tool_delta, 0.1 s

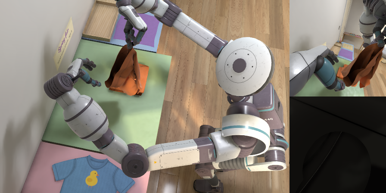R 1 1098 924, -24 84 -49, 85 -6 -53, 0, tips 11 63 146, 28 53 149, 9 56 79. L -155 1211 843, 63 75 23, 35 -1 -94, 79, tips 21 -8 154, 30 -108 155, 6 -108 154. Base. Camera 2389, 5 85 52, 100 -6 0

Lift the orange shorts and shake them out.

R500500500500500500500t513512495i501490494m500499500 L504494504500500501501t500500500i500500500m500500500 B500500500
